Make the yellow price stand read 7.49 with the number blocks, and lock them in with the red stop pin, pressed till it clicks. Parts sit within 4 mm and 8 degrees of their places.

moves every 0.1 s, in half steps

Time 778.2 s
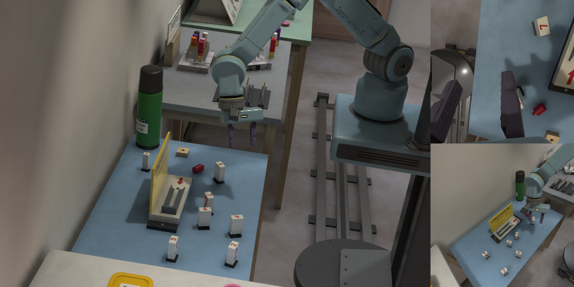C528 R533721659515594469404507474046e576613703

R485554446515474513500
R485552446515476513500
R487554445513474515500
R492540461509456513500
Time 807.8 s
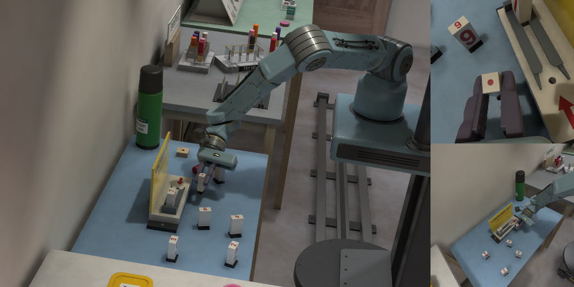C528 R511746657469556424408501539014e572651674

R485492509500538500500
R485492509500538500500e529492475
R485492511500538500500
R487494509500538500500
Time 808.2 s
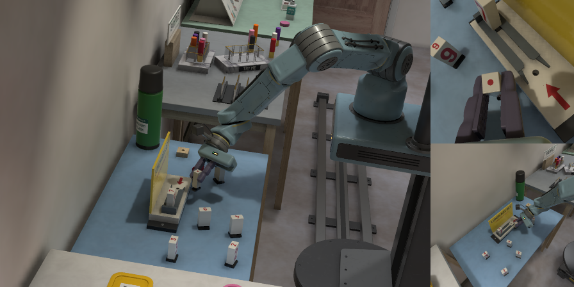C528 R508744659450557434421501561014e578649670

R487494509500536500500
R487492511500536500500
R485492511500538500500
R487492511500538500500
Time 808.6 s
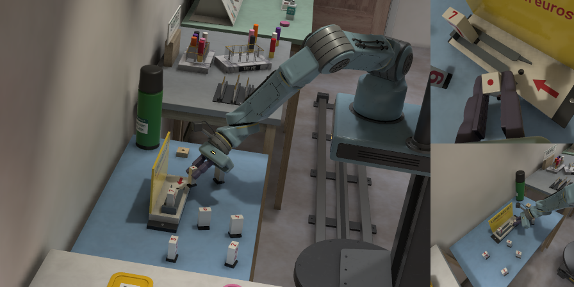C528 R505743662434557451441501581014e584648665

R487492511500538500500
R487492511500538500500
R489494511500538500500
R489492511500538500500
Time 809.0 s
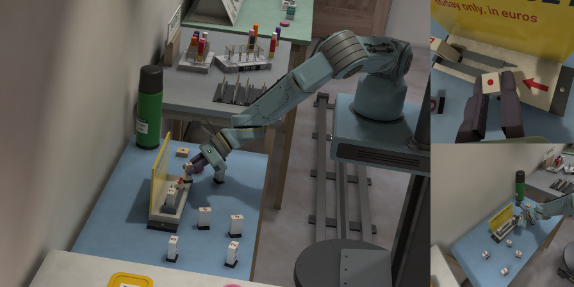C528 R502741664422557475470501595014e591649659

R489492511502538500500
R489494511502538498500
R491498511500536500500
R491510513500536500500
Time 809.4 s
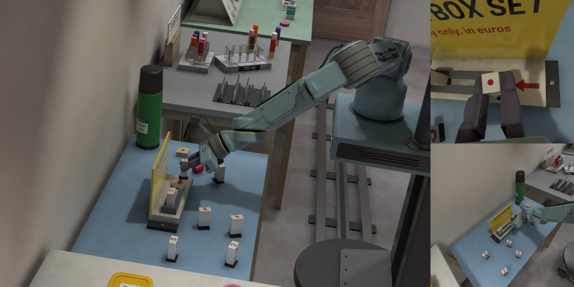C528 R499740667418557498498501600014e598653654

R491520509500534500500
R493526505500522500500
R500524502
R500514502
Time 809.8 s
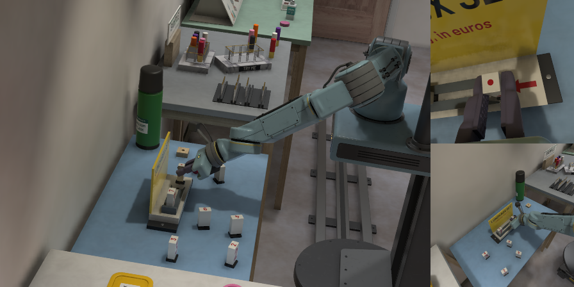C528 R498745669419557512515501599014e602663650

R500504500500500500500
hold
hold
R496508496
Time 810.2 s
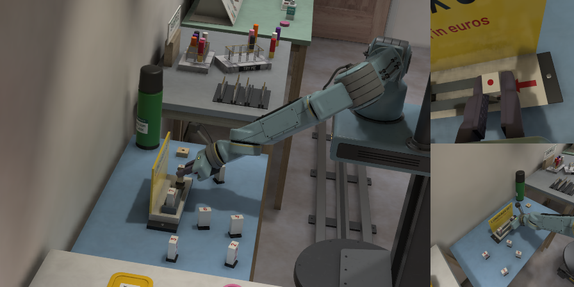C528 R498745669419557512515501599014e602664650

R493514489502502500500
R492510479
R495504471
R497502468
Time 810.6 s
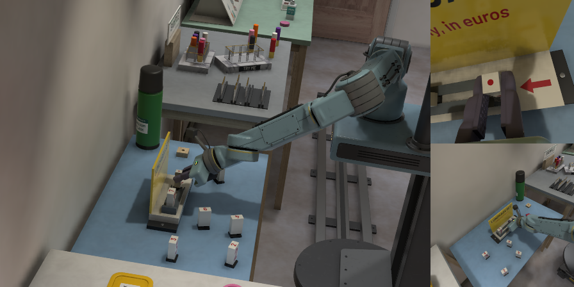C528 R497747664419557513516500599014e603668649

R495502463
R492502453
R493500445
R495500451
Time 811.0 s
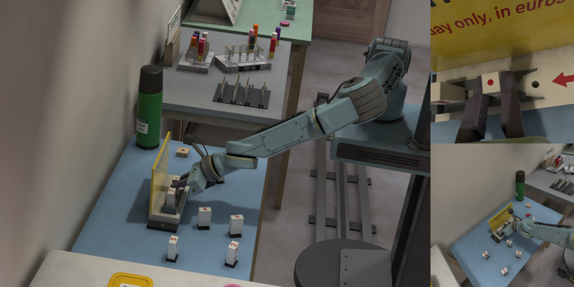C528 R495747654419557513516500599014e605672648

R496500461
R498500480
hold
hold
hold
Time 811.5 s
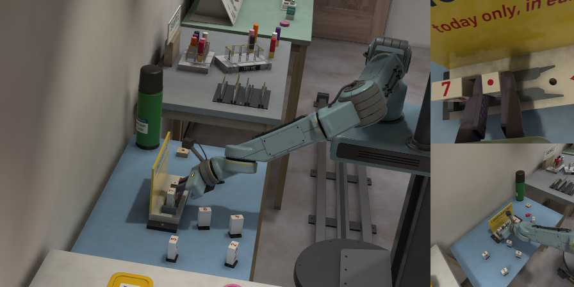C528 R495747650419557513516500599014e605674647

R500500500500500500510
R500500500500500500506
hold
hold
hold
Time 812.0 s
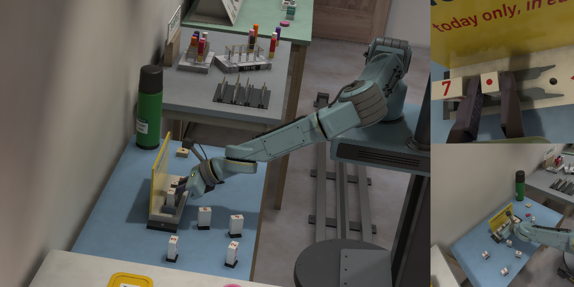C528 R495747650419557513516500599020e605675647

hold
R502498502
R506496503
R514488501
R524480496500498500500
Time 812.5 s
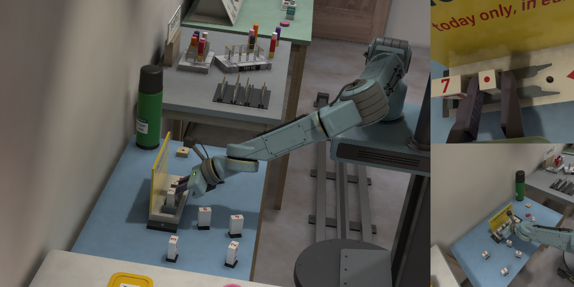C528 R496746650419557513516500599020e607673647

R533474491500492500500
R538474486500482500500
R530482485500472500500
R522494484500466500525
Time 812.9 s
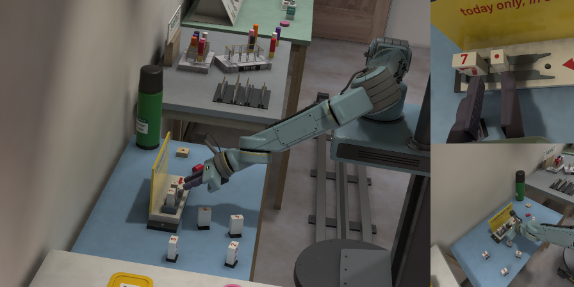C528 R503741648418557505506500600020e611663646

R516500483500464500500e474452520
R514500481500462500500
R514500483498462500500
R516500483498464500500
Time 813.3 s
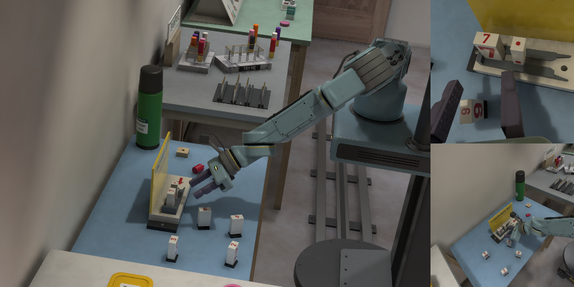C528 R506741644420557482478500598045e605653651

R516500483500464502500
R516502483500462502500
R516502483500462500500
R518500484500462500500
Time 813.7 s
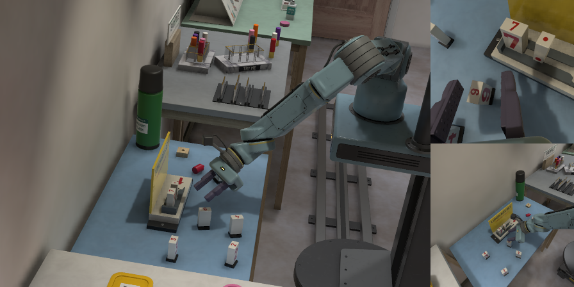C528 R510741640428556460452500587045e599649655

R520500484500464500500
R517500486500464500500
R517502486498462500500
R517502486498464500500
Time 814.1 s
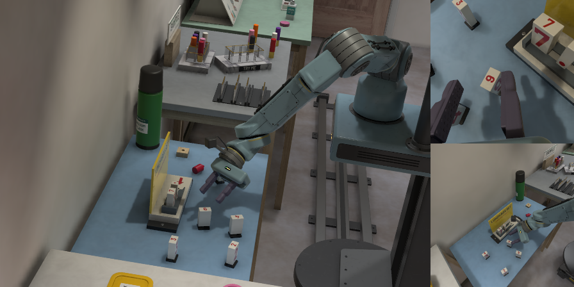C528 R515741636444556439427501568045e592647660

R517500486500464500500
R517500486500462500500
R519502488500462500500
R519502486500462500500
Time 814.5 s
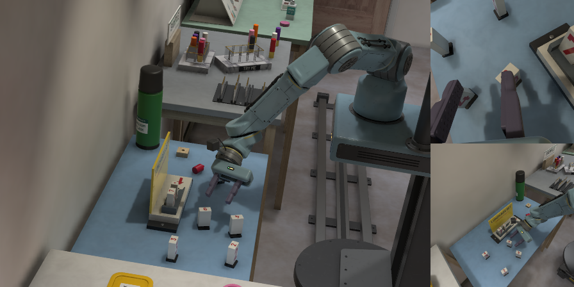C528 R519741633463555425411501545045e586646664

R522500484500462500500
R519500488500464500500
R521502488500464500500
R519502488500462500500
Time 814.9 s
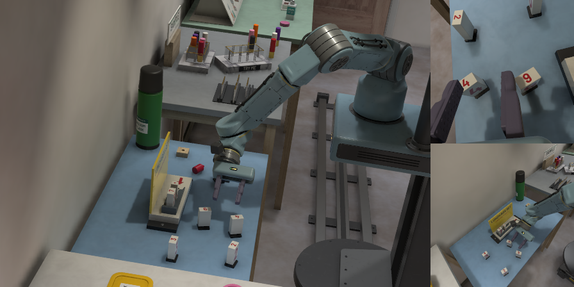C528 R524741630485555418402501518045e582648667

R519500488500462500500
R519500490500464500500
R521504490500464500500
R521508490498464500500
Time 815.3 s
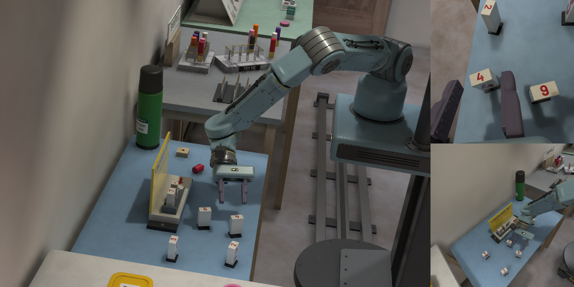C528 R528741628506555417400501493045e578651669

R517512492498470500500
R511516495500482500500
R504512496500490500500
hold
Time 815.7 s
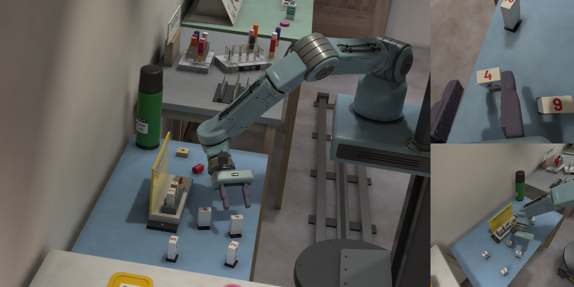C528 R531744626522554419404500474045e575656670

R500500500
hold
R500502500
R501514494
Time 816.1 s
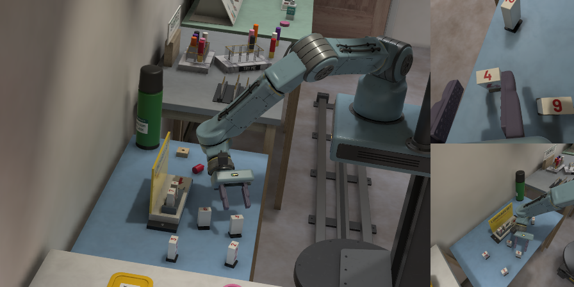C528 R531744626522554419404500474045e575656670

R503528488
R507538485
R509538485500502500493
R509530489
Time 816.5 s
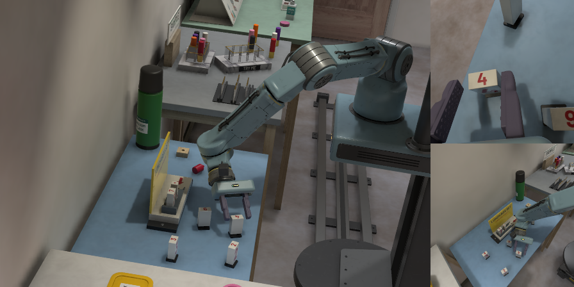C528 R533752623522554419403501474045e575662668

R507518495
R504508498
hold
hold
R500500500
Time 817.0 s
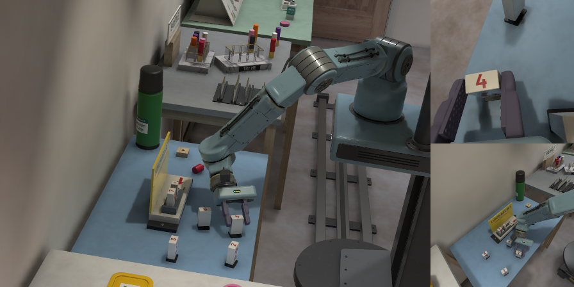C528 R534754622522554419403501474038e575663668

hold
hold
R500500500500500500481
hold
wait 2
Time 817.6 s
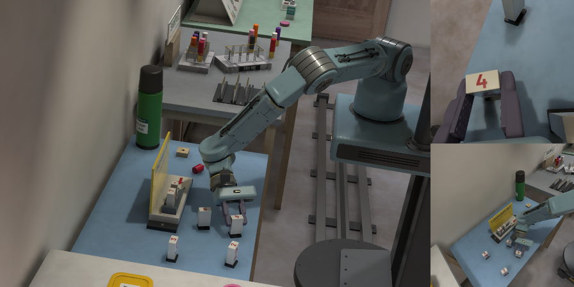C528 R534754622522554419403501474030e575663668

hold
hold
hold
hold
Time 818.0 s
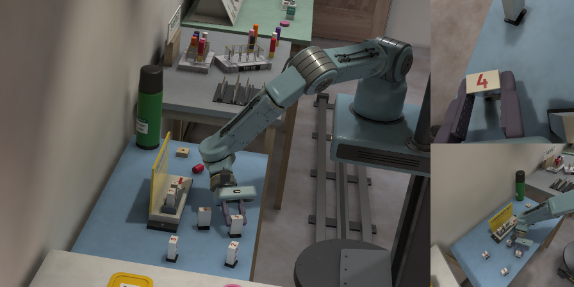C528 R534754622522554419403501474029e575663668

R500488504500504500500
R501474508500512500500
R501474514500524500500e523462488
R502482520500532500500
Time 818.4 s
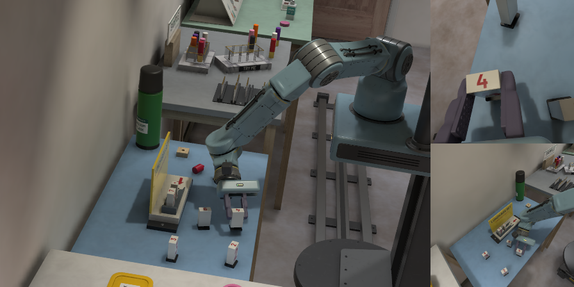C528 R534750625511554417401501487029e578658666

R502488524500536500500
R500492526500538500500
R496494526500538500500
R493496527500538500500
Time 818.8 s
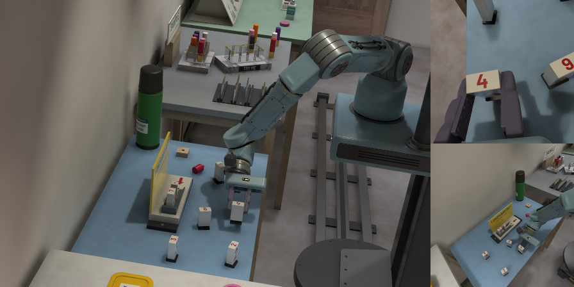C528 R533748631487555417401501516029e582651665

R489494529500538498500
R487496529500538498500
R481494530500538500500
R479494530500538502500
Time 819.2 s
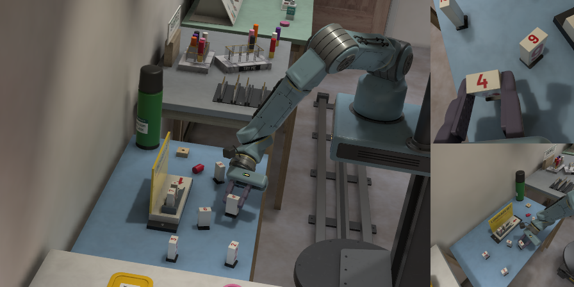C528 R530747637464555425410501543029e585647664

R477496532500538500500
R477496532500538500500
R477494534500538500500
R477494532500538500500
